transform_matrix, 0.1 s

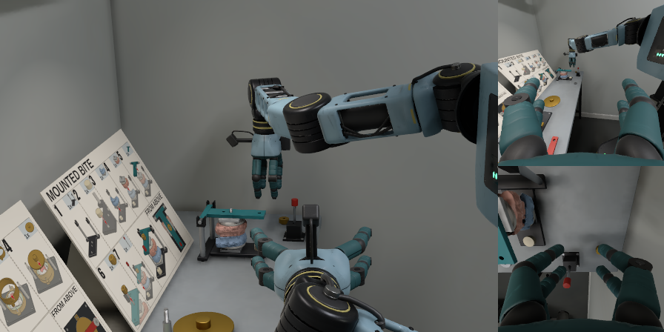R 265 -720 108, 0 1 -100, -44 -90 -1, 47, tips 19 -31 131, 19 32 131, -19 32 131, -19 -31 131. L 450 41 299, -34 -94 -7, -94 34 0, 112, tips 19 66 131, 19 -66 131, -19 -66 131, -19 66 131. Base. Camera 754 843 679, -26 -92 -30, -96 28 -3
right matrix: 0.896 -0.445 -0.005 0.265 -0.445 -0.896 0.010 -0.720 -0.009 -0.007 -1.000 0.108; gripper: 0.047; thumb: 0.019 -0.031 0.131; index: 0.019 0.032 0.131; middle: -0.019 0.032 0.131; ring: -0.019 -0.031 0.131
left matrix: -0.022 -0.939 -0.343 0.450 -0.067 0.344 -0.937 0.041 0.997 0.002 -0.071 0.299; gripper: 0.112; thumb: 0.019 0.066 0.131; index: 0.019 -0.066 0.131; middle: -0.019 -0.066 0.131; ring: -0.019 0.066 0.131
base: 0.000 0.000 0.000

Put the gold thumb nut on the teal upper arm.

right matrix: 0.896 -0.443 -0.003 0.216 -0.443 -0.896 0.001 -0.749 -0.003 0.001 -1.000 0.074; thumb: 0.019 -0.032 0.131
left matrix: -0.022 -0.939 -0.343 0.450 -0.065 0.344 -0.937 0.041 0.998 0.002 -0.069 0.299
